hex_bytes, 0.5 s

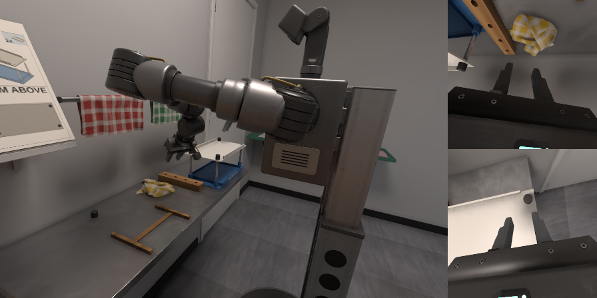R 29 254 1318, -38 91 17, 40 0 91, 34. L -190 302 864, -41 77 49, -77 0 -64, 36. Base. Camera 487, 2 28 96, 100 -7 0

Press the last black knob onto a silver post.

800800800800800800AFEA37D5696A63683E5DFA5B800800800
